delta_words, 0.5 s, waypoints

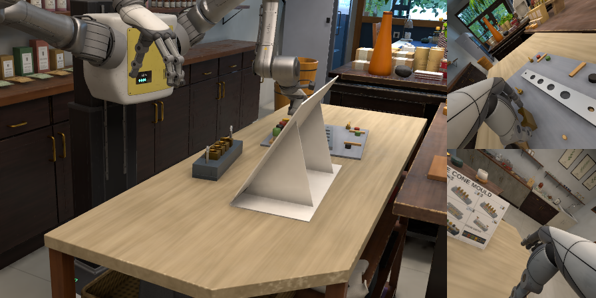R -134 193 1083, 0 100 0, 82 0 -58, 104, tips 9 -10 133, 25 112 135, 6 113 135, -11 113 131. L 268 442 1658, 0 100 0, -46 0 -89, 28, tips 14 -20 134, 17 -82 136, 7 -47 80, -11 -43 71. Base. Camera 1337, 1 31 95, 100 -4 0

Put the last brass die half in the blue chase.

R right 0t500500500i500500500m500500500r500500500 L right 0 close 10t501495500i500510500m500500499r500500500 B500500500
